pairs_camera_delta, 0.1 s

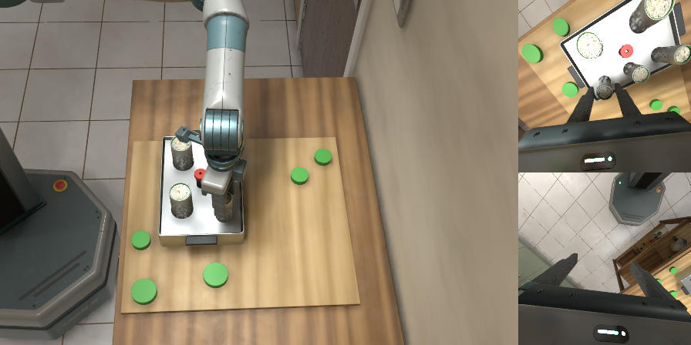R -655 180 956, -4 53 85, 73 -56 39, 128. L -75 61 1287, -3 53 85, 29 -80 52, 50. Base. Camera 1252, 4 -53 -85

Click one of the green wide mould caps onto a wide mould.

R: position x=+0 y=+0 z=+0 rotation rx=+0.0 ry=+0.0 rz=+0.0 | L: position x=-5 y=-16 z=-35 rotation rx=+0.1 ry=+0.0 rz=+0.0 | base forward=+0 left=+0 turn_left=+0.0
